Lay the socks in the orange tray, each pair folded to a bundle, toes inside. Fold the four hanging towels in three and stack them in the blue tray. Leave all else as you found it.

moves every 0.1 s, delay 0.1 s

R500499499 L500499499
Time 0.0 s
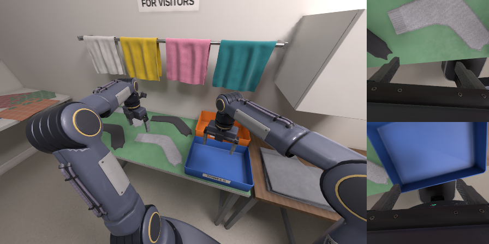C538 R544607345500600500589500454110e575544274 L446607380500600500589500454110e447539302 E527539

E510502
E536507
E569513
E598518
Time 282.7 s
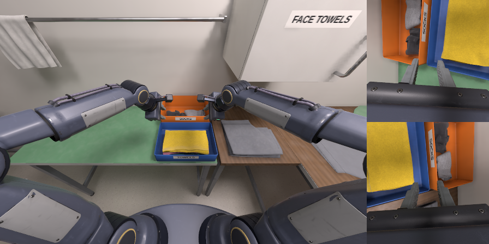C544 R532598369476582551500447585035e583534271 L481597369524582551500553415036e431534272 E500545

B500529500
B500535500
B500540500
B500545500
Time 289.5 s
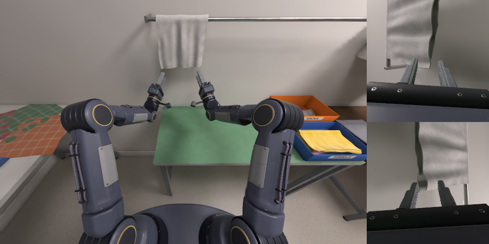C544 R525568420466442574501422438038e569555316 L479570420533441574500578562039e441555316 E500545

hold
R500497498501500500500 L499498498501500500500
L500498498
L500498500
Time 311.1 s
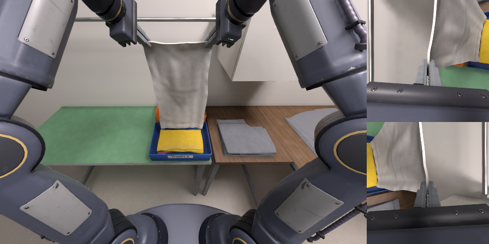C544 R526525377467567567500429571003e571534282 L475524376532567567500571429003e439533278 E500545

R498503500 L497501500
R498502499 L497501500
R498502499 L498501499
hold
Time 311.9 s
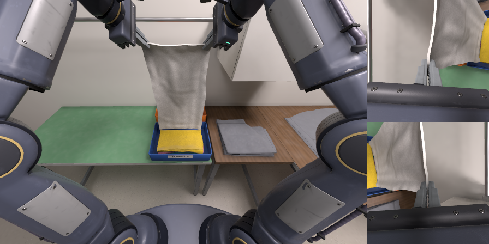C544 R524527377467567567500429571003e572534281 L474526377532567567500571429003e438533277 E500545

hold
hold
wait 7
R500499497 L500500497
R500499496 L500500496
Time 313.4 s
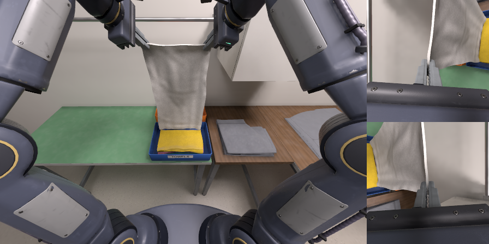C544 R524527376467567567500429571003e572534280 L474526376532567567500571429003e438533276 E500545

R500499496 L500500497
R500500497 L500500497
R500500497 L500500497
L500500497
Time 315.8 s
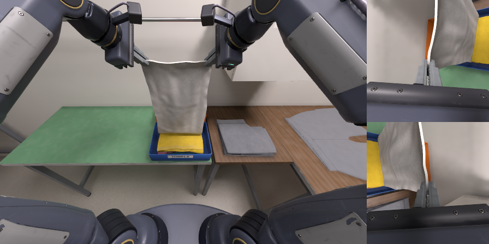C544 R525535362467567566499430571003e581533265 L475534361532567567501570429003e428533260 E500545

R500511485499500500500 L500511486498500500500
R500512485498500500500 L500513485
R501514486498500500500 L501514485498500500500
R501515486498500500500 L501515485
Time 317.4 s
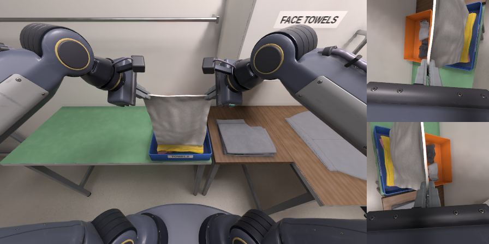C544 R526556345467574558500438579003e589536250 L475555344532574559501562421003e421537246 E500545

hold
hold
hold
hold
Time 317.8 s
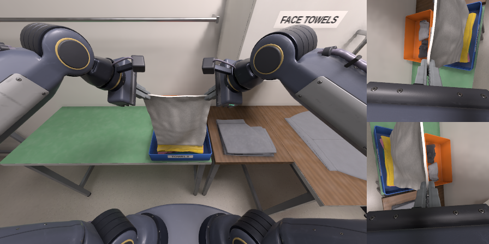C544 R526556345467574558499438579003e589536250 L475555344532575559501562421003e421537246 E500545

hold
hold
hold
hold
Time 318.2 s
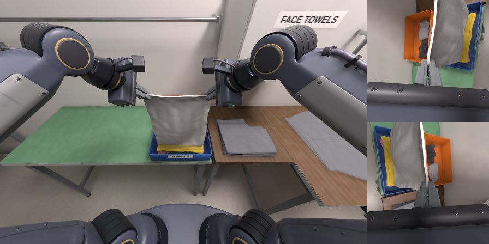C544 R526556345467574558499438579003e589536250 L475555344532575559501562421003e421537246 E500545

R500503496 L500503496
R501506493 L501506492
R501506492 L501508492
R501506494 L501508494
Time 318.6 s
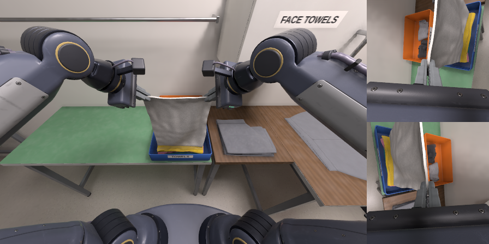C544 R526558344467574558499438579003e590536249 L475557343532574559501562421003e420538244 E500545

R501507497499500500500 L500508498
R501508499 L500507499499500500500
R501508501498500500500 L501508500
R501508502 L501509501498500500500
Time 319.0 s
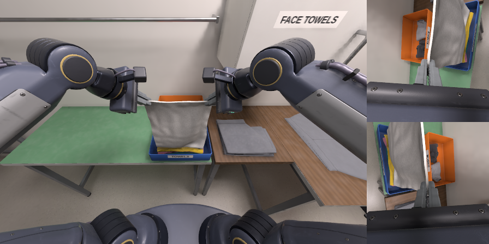C544 R526561342467575558499439579003e590537247 L476560342532575558501561421003e419538243 E500545

R501511503498500499500 L500510503
R501512505 L500512506498500500500
R500513508498500500500 L500513508
R500515511 L500515511498500500500
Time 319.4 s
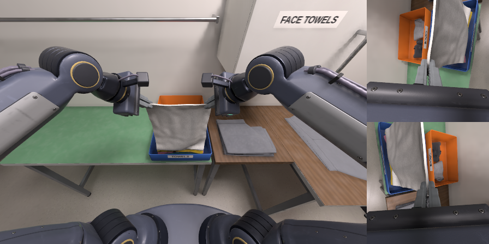C544 R526565344467576556499441580003e590536248 L476564343532576557501559420003e420538244 E500545

R500517514498500500500 L501517514498500500500
R500517515498500500500 L501517515498500500500
R500516516498500500500 L500516516498500500500
R501516516498500500500 L500516516
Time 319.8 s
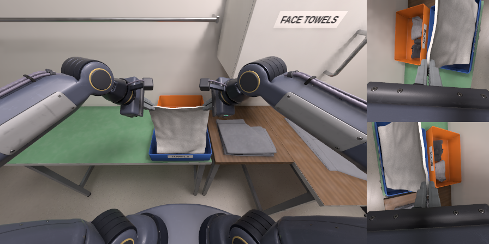C544 R526572349467578554499443582003e588535252 L476571349532578554501557418003e422536248 E500545

R501515517 L500515517499500500500
R500515518499500500500 L500514518499500500500
R500514521499500500500 L500513521499500500500
R500514523498500500500 L499514524499500500500
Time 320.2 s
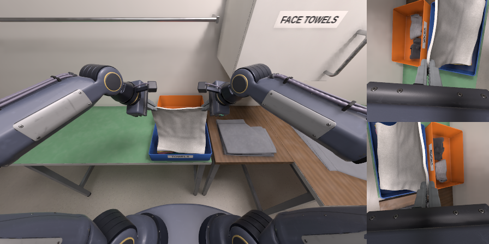C544 R526579357467579552499445583003e585534259 L476578356532579553501555417003e425534254 E500545

R500514525 L500514526498500500500
R500513526499501500500 L500513526
R500514527 L500514526499500500500
R500513525499500500500 L500513525499500500500
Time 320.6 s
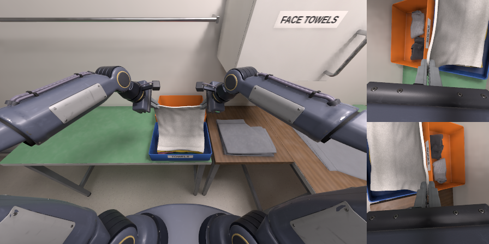C544 R526585368467580550499446584003e581533268 L476584367532580551501553415003e430533264 E500545

R500513524499500500500 L500512524499500500500
R500513522499500500500 L500512522499500500500
R500513518499500500500 L500512518499500500500
R500512515498500501500 L500512515499500500500
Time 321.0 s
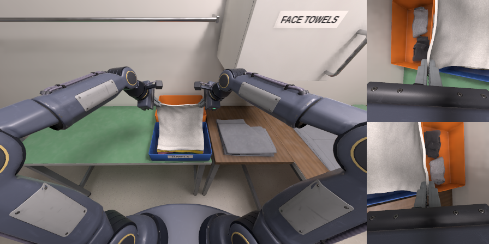C544 R526591378467581549499448585003e578534278 L476590378532581549501552414003e434534274 E500545

R500512511 L500512511499500500500
R500512507499500500500 L500512506499500500500
R500512501 L500511501
R500512498499500500500 L500512498499500500500
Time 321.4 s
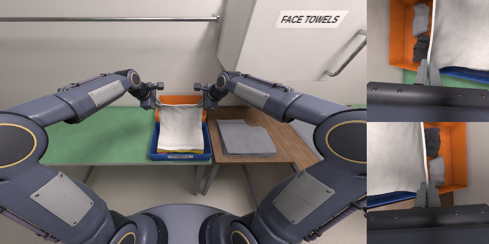C544 R526596383467582547499450586003e576536284 L476595383532582548500550413003e436535280 E500545

R500511496498500500500 L500511496
R500510495 L500510495499500500500
R500506495 L500506495
hold
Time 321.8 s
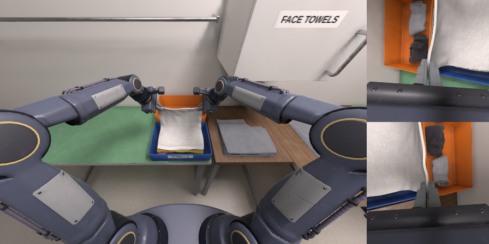C544 R526601383467583546499451587003e576536285 L476600382532582547500549413003e436535281 E500545

hold
hold
hold
R500504496499500500500 L500504496498500500500
R500508493498500500500 L500508493
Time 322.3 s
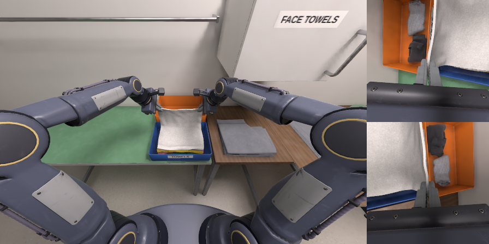C544 R526602382467583546499451587003e576536285 L476601382532583546500549413003e435535281 E500545

R500510490497500500500 L500511490497500500500
R500510488497500500500 L500510488497500500500
R501511486496500500500 L500510486496500500500
R501511484496500500500 L501510484496500500500
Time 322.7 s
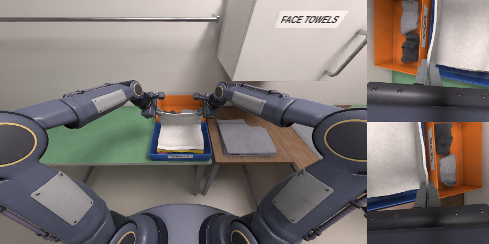C544 R526606378467584542499455589003e577536285 L476605378532584543501545411003e435535280 E500545

R500511482496500500500 L501511483496500500500
R500510482496500500500 L500510482497500500500
R500511482496500500500 L500510482497500500500
R501511482496500500500 L500511482497500500500
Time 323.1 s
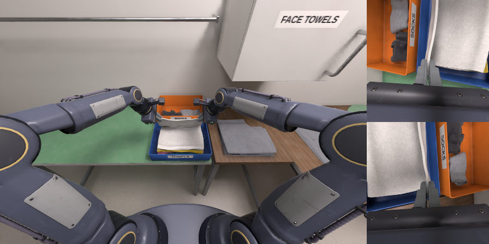C544 R526611372467586538499460592003e577535282 L476610371532586538501540409003e434534278 E500545

R500511482497500500500 L500511483496500500500
R500510484497500500500 L500510484496500500500
R500511484496500500500 L500511484496500500500
R501511485496500500500 L501512484496500500500
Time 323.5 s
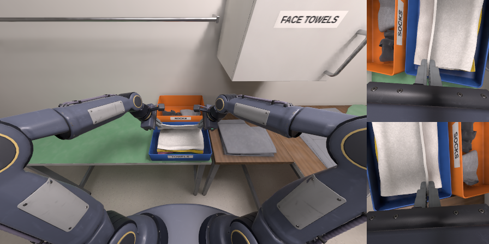C544 R526616365467588534499464593003e578535280 L476615365532588534501536407003e433534276 E500545

R500511485496500500500 L500512485496500500500
R500512485496500500500 L500511485496500500500
R500512485496500500500 L500511486496500500500
R500511486496500500500 L501512486496500500500
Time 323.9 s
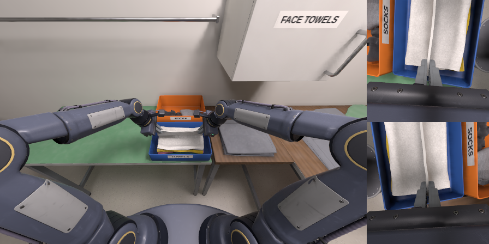C544 R526621359467590529500469595003e579535279 L476620359532590529501530405003e433534275 E500545

R500511487496500500500 L500512486496500500500e504499500
R500511487495500499500 L500511487496500500500
R501510488495499499500 L500510488496500500500
R500509489496499500500 L500510489496500500500
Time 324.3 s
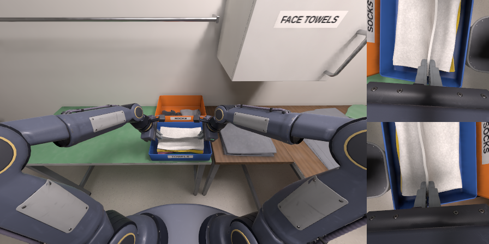C544 R526626354468592523499475597003e579535279 L476625354533591524501525403003e434534275 E500545

R500508490497500500500 L500509490497500500500
R500507491497501500500 L500508491497500500500
R500507492497500500500 L500507493
R500507493 L500507493498500500500
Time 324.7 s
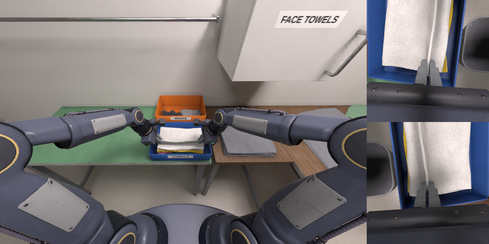C544 R526629350468593519499479598003e579535280 L476629350533592520501521402003e434534275 E500545

R500506494498500500500 L500507494497500500500
R501505495498500500500 L500506494
R501503496498500500500
L500501498
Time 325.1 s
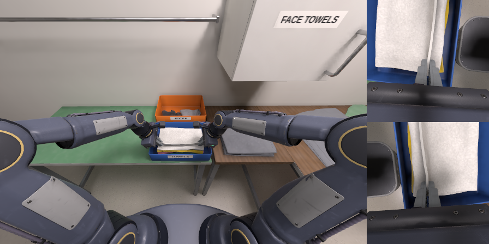C544 R527632348467593517499482598003e579535281 L476632348533593517501518402003e434534276 E500545

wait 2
R500500499 L500500499
R500501499500500500510 L500501498500500500505
R500501498500500500505
R500500499500500500508 L500500499500500500508
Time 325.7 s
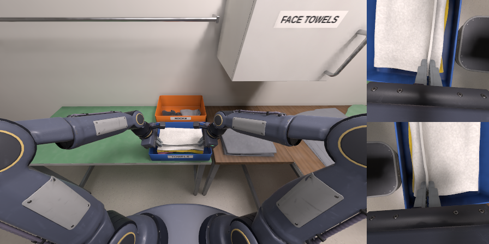C544 R527632348467593516499483598003e579535281 L476632348533593517501518402003e434534277 E500545

L500499499
R500499499500500500504 L500499499500500500506
hold
R500499499
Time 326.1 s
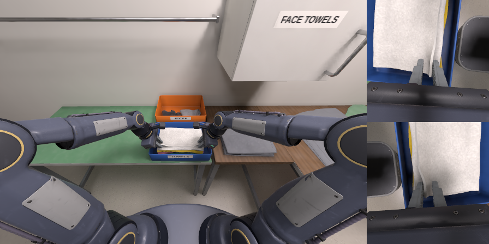C544 R527632348467593516499483598017e579535281 L476632347533593517501518402017e434534276 E500545

R500495500 L500495500
R500490500 L500489500
R500483501 L500482501
R500478502501500500504 L501478501500500500503
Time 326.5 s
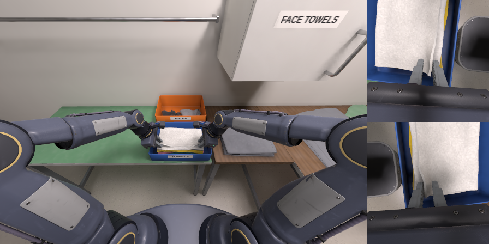C544 R527631348467593516499483599017e579535280 L476630348533593517501518402017e434534275 E500545

R500474504502500500500 L501475504502500500500
R500472506504500500507 L500473506504500500507
R500470509505500500500 L500470510505500500500
R500469512505500500511 L500468512505500501504
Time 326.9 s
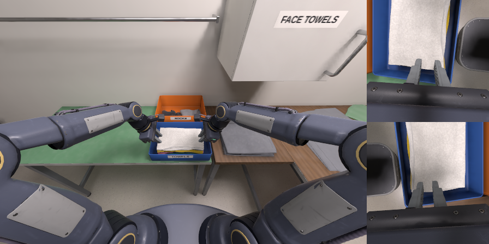C544 R527621350467593519499480598017e580534276 L476620350533592520501520402024e432533271 E500545

R500468516508501499500 L500468516508500502500
R500467519512501497504 L499468520512499503504
R500468522515501496500 L500469522514499503500
R500468526515502497504 L500468526515498504504
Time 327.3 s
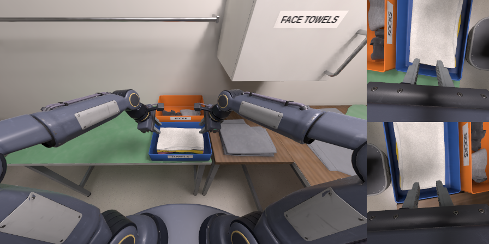C544 R527608357469590530499469595032e580534272 L476607356530590530501532405032e431533268 E500545

R499468530514502497500 L500468530515498504500
R499469530514502497500 L501469530514498503500
R499480519509501498500 L501480519509499502500
hold
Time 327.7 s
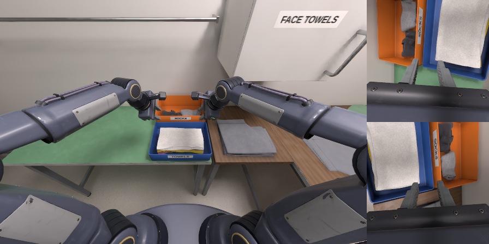C544 R526594369474584548500450586036e579533273 L476595368525584549501550413036e432533268 E500545

L500498500
R500500499
hold
hold
hold
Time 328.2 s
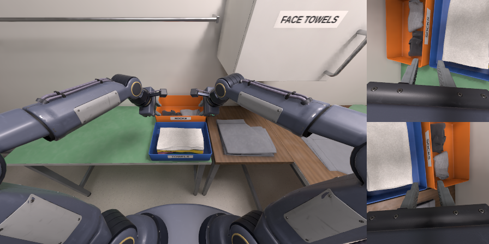C544 R526593371475582551500447585036e579533273 L476593370524582552501553415036e432533268 E500545

R501500499
hold
hold
hold
hold
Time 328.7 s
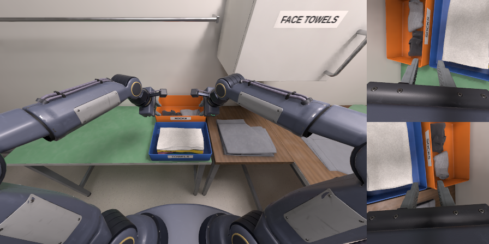C544 R526593371475582551500447585036e579533273 L476593370524582552501553415036e432533268 E500545

hold
hold
hold
hold
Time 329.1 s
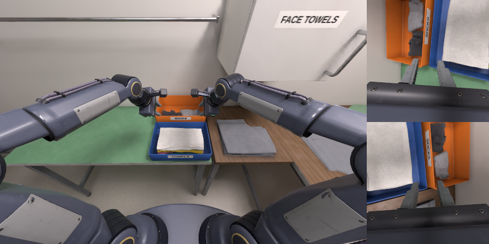C544 R526593371475582551500447585036e579533273 L476593370524582552501553415036e432533268 E500545

hold
hold
hold
hold
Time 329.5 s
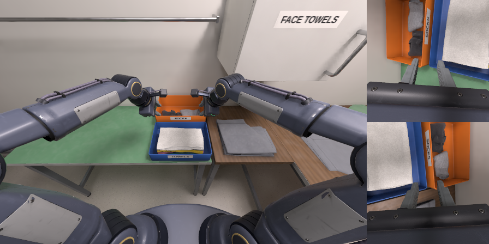C544 R526593371475582551500447585036e579533273 L476593370524582552501553415036e432533268 E500545

done
